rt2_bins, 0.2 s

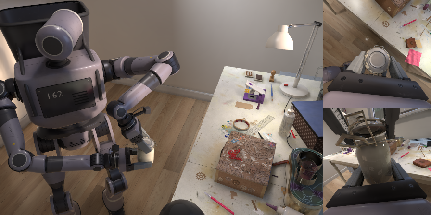R 421 245 118, 27 96 -4, 96 -27 0, 72. L 420 244 199, 14 47 -87, 96 -27 1, 68. Camera 1210 -53 995, -73 34 -59, 42 91 0

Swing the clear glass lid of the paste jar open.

0 128 128 128 128 128 128 88 130 136 138 128 128 128 76
